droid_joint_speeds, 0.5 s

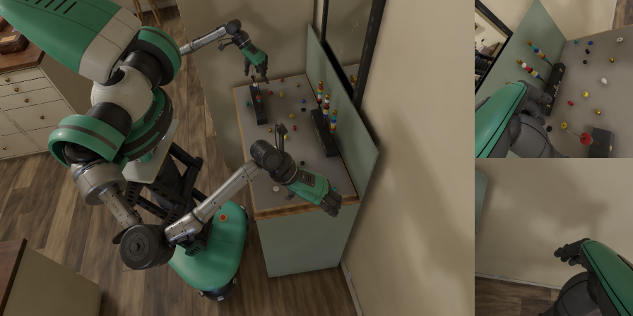R joints 70 41 -57 95 -131 83 -136, 578 -173 1158, 0 0 -100, 100 0 0, 96, tips 15 -12 123, 21 106 124, 4 106 125, -13 107 122, -28 104 102. L joints -36 42 52 122 82 -79 -34, 305 437 1062, 3 -2 -100, -88 47 -3, 69, tips 16 12 123, 15 -102 125, 7 -44 74, -10 -41 66, -21 -39 60. Torso joints 394. Base. Camera 580 -575 1865, -25 57 -78, 96 23 -14

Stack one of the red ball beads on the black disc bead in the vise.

[0.00, 0.00, 0.00, 0.00, 0.00, 0.00, 0.00, 0.00, 0.000, 0.000, 0.000, 0.000, 0.000, 0.000, 0.000, 0.000, 0.000, 0.000, 0.000, 0.000, 0.000, 0.000, 0.000, 0.01, 0.06, 0.04, -0.05, -0.07, -0.01, 0.08, 0.48, 0.000, -0.033, 0.004, 0.001, 0.027, 0.003, 0.000, 0.000, 0.000, 0.000, 0.000, 0.000, 0.000, 0.000, 0.000, 0.000, 0.000, 0.000, 0.000]
